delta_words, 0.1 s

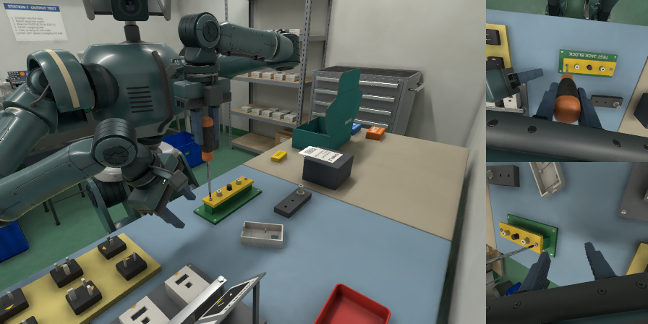R -129 331 459, 34 87 36, -25 45 -86, 56. L -83 202 550, -1 100 0, 75 0 67, 29. Base. Camera 413, 0 43 90, 100 1 0

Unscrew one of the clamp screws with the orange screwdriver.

R right 0 tipaway 0 L down 1 cw 19 close 29 B500500500
